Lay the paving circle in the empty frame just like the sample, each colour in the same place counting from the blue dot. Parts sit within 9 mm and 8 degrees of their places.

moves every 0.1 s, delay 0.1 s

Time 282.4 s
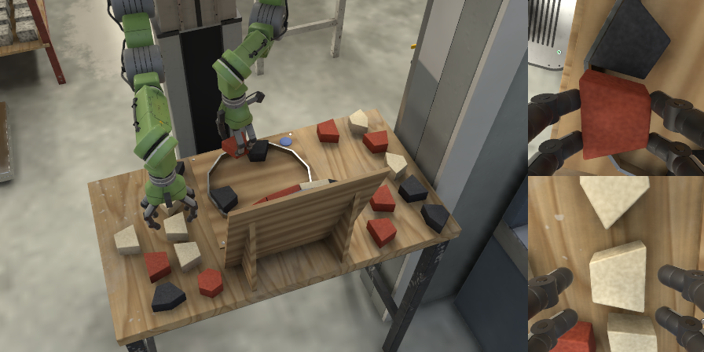C550 R438773445500600500596500527063t518461646i518539646m482539646r482460646e421715520 L477769504500600500556499417046t518531646i518468646m482469646r482531646e498722577

R501516501 L500511502
R500511502 L500512502
R500506502 L500514502
R500502501 L500512501
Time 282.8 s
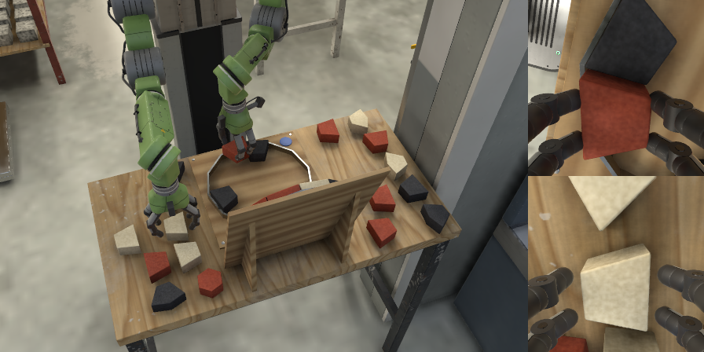C550 R438780445500600500596500527063t518461646i518539646m482539646r482460646e421716520 L476774504500600500556499417046t518531646i518468646m482469646r482531646e499724578

R500500501 L500509502
L500506502
L500503501
L500500501
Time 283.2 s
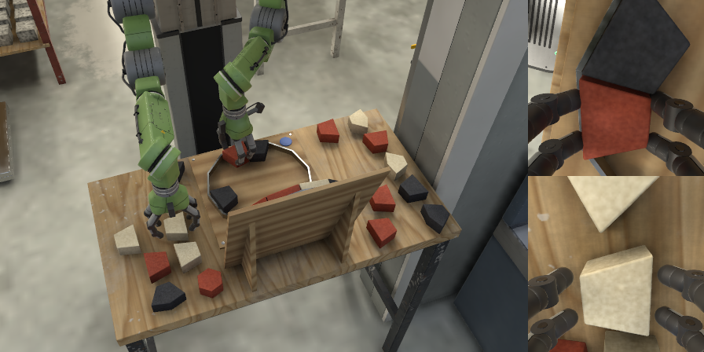C550 R438780445500600500596500527063t518461646i518539646m482539646r482460646e421716520 L476779504500600500556499417046t518531646i518468646m482469646r482531646e499724578

hold
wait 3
R501499502
hold
R500499502
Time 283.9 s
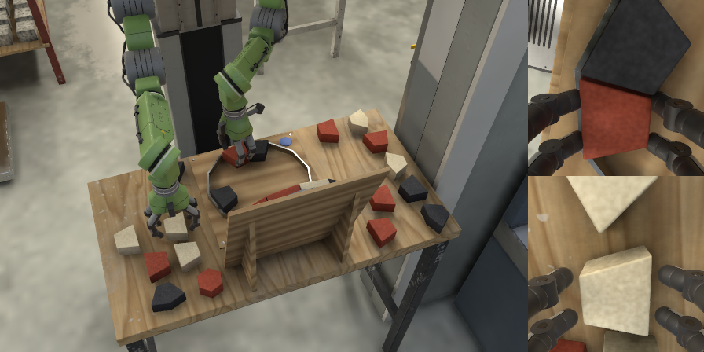C550 R439780445500600500596500527063t518461646i518539646m482539646r482460646e421716520 L476779504500600500556499417046t518531646i518468646m482469646r482531646e499724578

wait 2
Rt500503500i500497500m500497500r500503500 L500500501t500484496i500523494m500523494r500478494
Rt500505500i500495500m500495500r500505500 Lt500495499i500508499m500508499r500492499
Lt500501500i500499500m500499500r500501500
Rt500505500i500495500m500495500r500505500 Lt500501500i500499500m500499500r500501500
